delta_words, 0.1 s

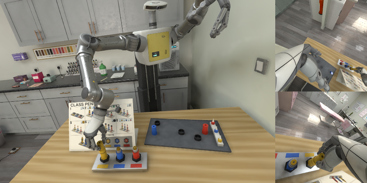R -240 475 501, 2 100 6, -62 6 -79, 20, tips 15 31 134, 26 66 135, 7 67 135, -11 47 60. L 252 7 602, -67 73 13, -52 -59 62, 104, tips 9 10 133, 25 -112 135, 6 -113 135, -11 -113 131. Base. Camera 593, -5 40 91, 99 12 0

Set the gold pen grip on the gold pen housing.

R right 1 down 3 away 2 tipnear 3 cw 13 tipleft 2 close 15t499519494i498491497m500491497r500500500 L right 0 B500500500
